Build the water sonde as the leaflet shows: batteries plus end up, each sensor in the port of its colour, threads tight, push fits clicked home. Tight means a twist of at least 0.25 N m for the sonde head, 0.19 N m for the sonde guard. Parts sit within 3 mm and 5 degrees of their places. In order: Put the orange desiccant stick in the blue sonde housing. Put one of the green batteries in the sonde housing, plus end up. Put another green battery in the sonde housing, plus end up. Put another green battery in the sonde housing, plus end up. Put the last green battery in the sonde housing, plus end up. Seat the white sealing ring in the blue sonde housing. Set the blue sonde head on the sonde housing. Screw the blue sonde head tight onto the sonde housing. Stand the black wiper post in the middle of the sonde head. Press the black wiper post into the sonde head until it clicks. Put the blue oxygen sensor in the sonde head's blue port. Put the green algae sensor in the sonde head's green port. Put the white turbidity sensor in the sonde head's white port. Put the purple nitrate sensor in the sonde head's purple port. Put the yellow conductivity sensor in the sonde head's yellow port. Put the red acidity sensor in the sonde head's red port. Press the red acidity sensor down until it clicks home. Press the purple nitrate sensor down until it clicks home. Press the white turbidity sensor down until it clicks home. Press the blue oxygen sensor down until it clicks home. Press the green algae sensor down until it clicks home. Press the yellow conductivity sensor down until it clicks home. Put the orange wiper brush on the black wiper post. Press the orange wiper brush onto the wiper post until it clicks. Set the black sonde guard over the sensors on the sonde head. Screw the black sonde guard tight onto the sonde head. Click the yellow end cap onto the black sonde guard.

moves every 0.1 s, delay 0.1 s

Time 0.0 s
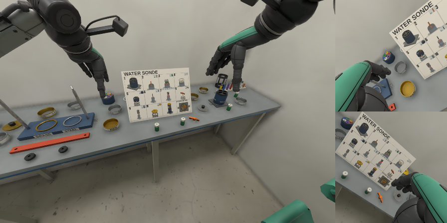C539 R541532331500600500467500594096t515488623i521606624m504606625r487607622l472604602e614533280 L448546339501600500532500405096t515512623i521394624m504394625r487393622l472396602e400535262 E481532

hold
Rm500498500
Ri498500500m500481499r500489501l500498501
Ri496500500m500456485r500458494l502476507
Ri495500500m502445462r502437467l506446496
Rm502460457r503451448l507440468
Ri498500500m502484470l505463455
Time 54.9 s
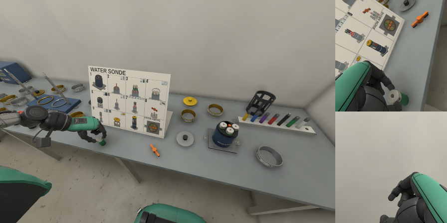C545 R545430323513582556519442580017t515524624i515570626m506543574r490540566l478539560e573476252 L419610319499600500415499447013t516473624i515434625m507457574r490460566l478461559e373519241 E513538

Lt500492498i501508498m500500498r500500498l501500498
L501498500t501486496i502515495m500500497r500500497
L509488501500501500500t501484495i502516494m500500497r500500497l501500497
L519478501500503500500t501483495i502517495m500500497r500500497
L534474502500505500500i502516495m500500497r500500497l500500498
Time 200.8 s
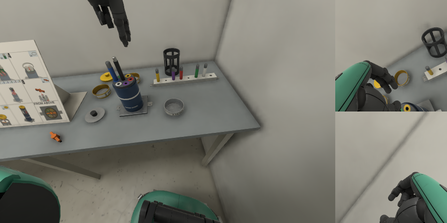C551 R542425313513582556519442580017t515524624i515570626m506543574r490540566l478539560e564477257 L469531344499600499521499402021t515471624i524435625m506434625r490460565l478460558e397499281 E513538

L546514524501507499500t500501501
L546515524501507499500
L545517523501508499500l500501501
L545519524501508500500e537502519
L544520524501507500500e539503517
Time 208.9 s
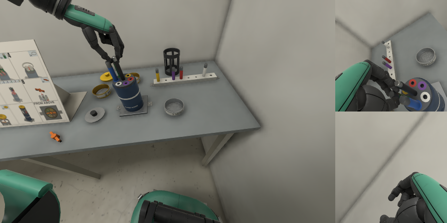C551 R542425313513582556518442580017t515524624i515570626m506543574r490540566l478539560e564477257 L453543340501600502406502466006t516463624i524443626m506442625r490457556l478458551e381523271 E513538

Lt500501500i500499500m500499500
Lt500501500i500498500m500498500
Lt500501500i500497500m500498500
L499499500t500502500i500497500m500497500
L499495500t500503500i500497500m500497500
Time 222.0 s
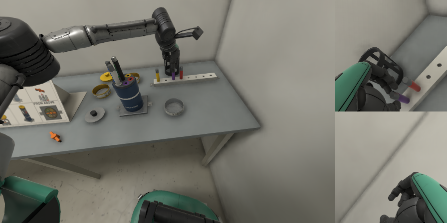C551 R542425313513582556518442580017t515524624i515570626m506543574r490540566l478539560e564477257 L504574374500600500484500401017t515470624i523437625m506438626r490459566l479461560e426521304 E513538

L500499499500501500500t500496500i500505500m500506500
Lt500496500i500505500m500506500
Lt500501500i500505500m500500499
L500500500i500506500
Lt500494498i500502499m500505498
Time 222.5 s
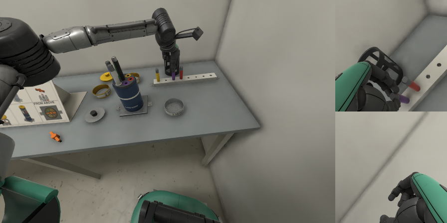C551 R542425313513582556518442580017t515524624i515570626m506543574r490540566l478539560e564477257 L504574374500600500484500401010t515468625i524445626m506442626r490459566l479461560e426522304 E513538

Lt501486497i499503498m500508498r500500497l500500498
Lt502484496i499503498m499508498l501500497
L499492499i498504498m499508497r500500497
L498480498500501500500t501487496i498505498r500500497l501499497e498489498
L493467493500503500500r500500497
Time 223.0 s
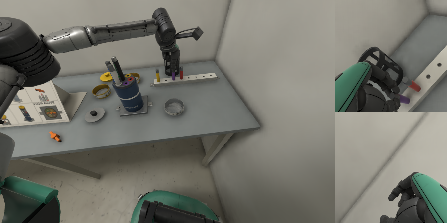C551 R542425313513582556518442580017t515524624i515570626m506543574r490540566l478539560e564477257 L504574374500600500484500401007t516465625i524445625m506443626r490459564l479461557e426521304 E513538

L485460484500506500500i499506498r500500497l500500498
L478459476500509500500r500500497l500500498
L473462472500511500500m500509496l500500498
L471465470499512500500t500485495i499507497m500510495r500499497l500499498
L470467469499512500500t500483494m499511495l500499498e463492478
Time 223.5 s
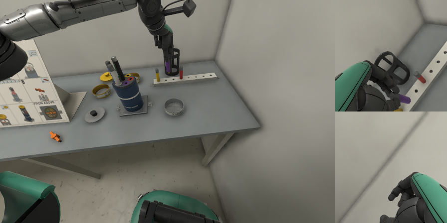C551 R542425313513582556518442580017t515524624i515570626m506543574r490540566l478539560e564477257 L496556366500600501473501404007t516466625i524445625m506443626r490460559l479460554e414515299 E513538

L469468467499512500500i498507497m499511494r500499498
L469469466499513500500r500499498l500499499
L468471466499513501500l500499499
L467472466499513501500
L467474465499514500500
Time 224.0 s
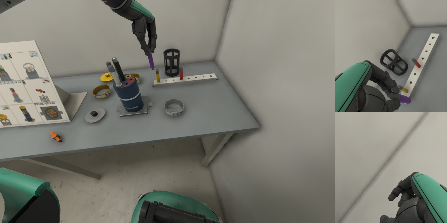C551 R542425313513582556518442580017t515524624i515570626m506543574r490540566l478539560e564478258 L480541350500600500453500412006t516465625i524445625m507444626r490458556l478459551e396514287 E513538

L466477464499514500500
L466484465500514500500
L469496468500513500500
L477510476499510500500
L488521488
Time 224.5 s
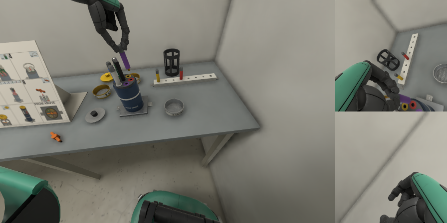C551 R542425313513582556518442580017t515524624i515570626m506543574r490540566l478539560e564478258 L463532333500600501434501425006t516465625i524445625m507444626r490458556l478458551e383519273 E513538

L497521497t500485495i499505498r500499500
L500512500t499488496i499504499m499509496
hold
hold
hold
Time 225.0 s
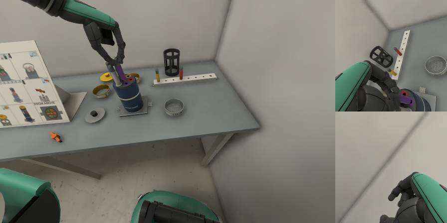C551 R542425313513582556518442580017t515524624i515570626m506543574r490540566l478539560e564478258 L460539330500600500431500428007t515466625i524445625m506444626r490457556l478458551e379523268 E513538

L501501500500500501500
L502503499501500502500t500486496m499510495
L502505499502500502500
L502505499502500501500t500486495i499505498
L501504500
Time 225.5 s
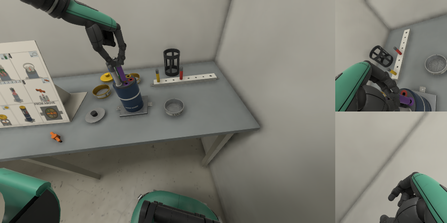C551 R542425313513582556518442580017t515524624i515570626m506543574r490540566l478539560e564478258 L461540330498600501431500428006t515465625i524445625m505444626r490457556l478458551e379523268 E513538

L500503501
L500503501t499488496i499504498
L500502501
L500502500
L500502500
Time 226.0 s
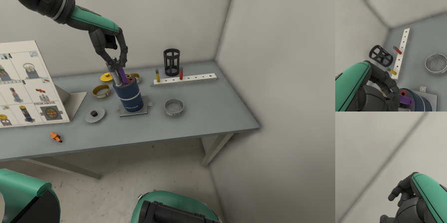C551 R542425313513582556518442580017t515524624i515570626m506543574r490540566l478539560e564478258 L461542330498600502431500428006t515465624i524445625m505444626r490457556l478458551e379523268 E513538

L500504500
L500505500
L500505499
L500503499
L500499500i499504499m500510495
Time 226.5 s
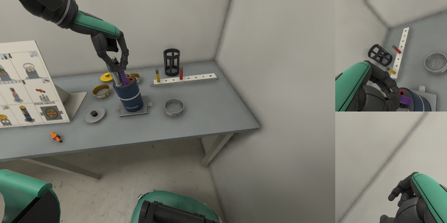C551 R542425313513582556518442580017t515524624i515570626m506543574r490540566l478539560e564478258 L461544330498600502431500428006t515465624i524445625m505444626r490457556l478458551e379524267 E513538

Lt499486496m500511495
hold
L500500500m500511494
hold
hold
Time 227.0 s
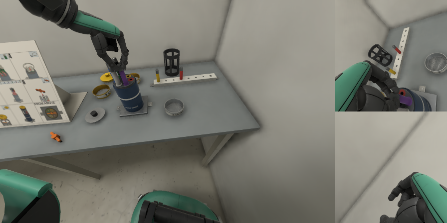C551 R542425313513582556518442580017t515524624i515570626m506543574r490540566l478539560e564478258 L461543330498600502431500428006t515465625i524445625m505444626r490457556l478458551e379524267 E513538

L500500500501499501500t499489497m500509496
Lt500496499i500501500m500503499
L500500500500500500500t500501500i500499500m500499500
Li500498500m500499500
Lt500501500i500498500m500498500
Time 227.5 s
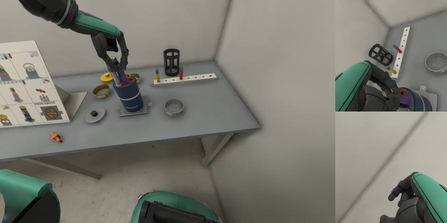C551 R542425313513582556518442580017t515524624i515570626m506543574r490540566l478539560e564478258 L461543330497600503431500427008t515467625i524445625m506443626r490457556l478458551e379524267 E513538

L500499500t500502500i500497500m500498500
L500495499t500504500i500496500m500496500
L500490500
L501480501499501499500t500500499i500497500m500497499r500500503l501502504
L503473506498501498500m500499499r500501504l500501503
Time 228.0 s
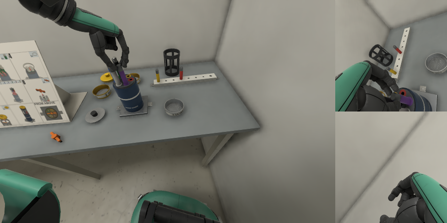C551 R542425313513582556518442580017t515524624i515570626m506543574r490540566l478539560e564478258 L461542330498600502431500428017t515471625i524440625m506439626r490457556l478458551e379524268 E513538

L511478521498503498500t500498500r500502507l500502505
L519492537499504499500t500502500i500496500m500497500r500501504l500500503
L524507547500505500500r499499503l500500503
L525516548501506500500r500500502l501500502e526495531
L524524546500506500500r500500502e526499528
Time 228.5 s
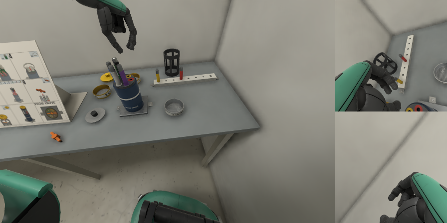C551 R542425313513582556518442580017t515524624i515570626m506543574r490540566l478539560e564478258 L467535343500600500427500431020t515471624i524436625m506435625r490459563l478460557e388519280 E513538

L522528543501505500500l500500501e526503526
L521534541501505500500r500501501l500500501e526506524
L519536539501505500500r500501501
L517540534501504500500
L514543527501503500500l501501501
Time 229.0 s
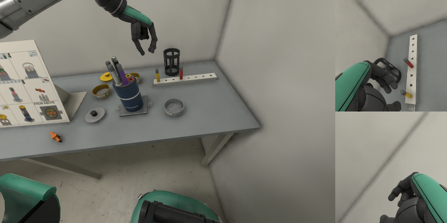C551 R542425313513582556518442580017t515524624i515570626m506543574r490540566l478539560e564477257 L479549364500600500421499439022t515472624i524435625m506435625r490459565l478460559e402520293 E513538

L509540518
L504532510
L501518504
L500506501
hold
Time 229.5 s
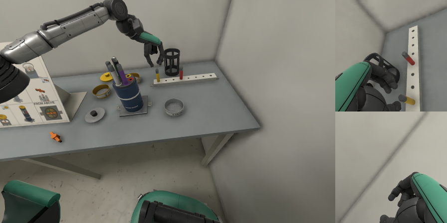C551 R542425313513582556518442580017t515524624i515570626m506543574r490540566l478539560e564477257 L483566373500600500419500441022t515472624i524435625m506435625r490460566l479461560e408527297 E513538

L500500499
hold
hold
L500508499
L500517499
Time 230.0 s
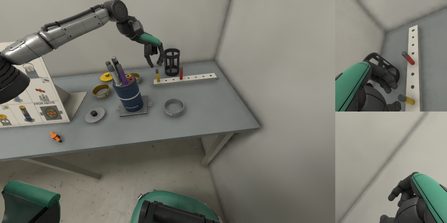C551 R542425313513582556518442580017t515524624i515570626m506543574r490540566l478539560e564477258 L483567373500600500419500441022t515472624i524435625m506435625r490460566l479461560e407527297 E513538

L500521499
L500518500t500498500i500502500m500503500e499503499
L500511500t500496500i500505500m500505500
Lt500496500
Lt500496500i500505500m500505500
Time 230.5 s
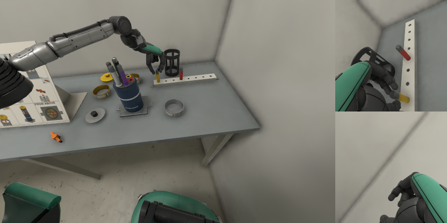C551 R542425313513582556518442580017t515524624i515570626m506543574r490540566l478539560e564478258 L483575373500600500419500441015t515468624i524439625m506439625r490460566l479461560e407530297 E513538

Lt500496500i500505500m500505500
Lt500496500i500505500m500505500
Lt500501500i500505500m501500500
Lt500497499i499502499m500502499
Lt501489496i499503498m500505497r500500498l500499498
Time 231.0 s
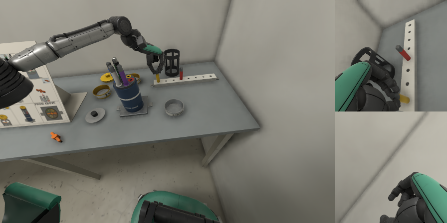C551 R542425313513582556518442580017t515524624i515570626m506543574r490540566l478539560e564478258 L483575373500600500419500441010t515468625i524444626m506442626r490460566l479461560e407530297 E513538

L500498500t502486496i499504498m500506497r500500497l500500497
L499486499l501500497
L498472497500497499500t501489497r500500497l501500497
L493461490500489499500i498506498r500500497
L488457482500481500500l500500498
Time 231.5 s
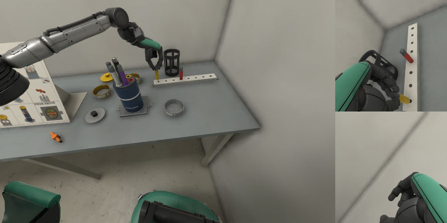C551 R542425313513582556518442580017t515524624i515570626m506543574r490540566l478539560e564478258 L483568372500600500421501439007t516465624i524443625m507443625r490460562l479461556e406528297 E513538

L483455476500475500500t500488496m499506497r500500497l500500498
L482457473499472500500t501487496i499507498m499507497l500499498e480480482
L481460472499470500500t501485495i499508497m499508497r500499497l500499498e484479483
L480462472499469501500t501484495
L480464472500468501500l500499499
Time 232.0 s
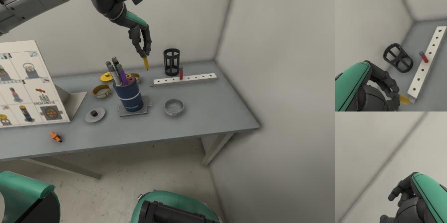C551 R542425313513582556518442580017t515524624i515570626m506543574r490540566l478539560e564478258 L474547360501600501457501410006t515465624i524444625m506443625r490459558l479460552e397519289 E513538

L480468471499468501500m500508496r499499499l500499499
L480471471499468500500
L480475472499469500500
L482488474499471501500r500499499l500499499
L484501477499476501500
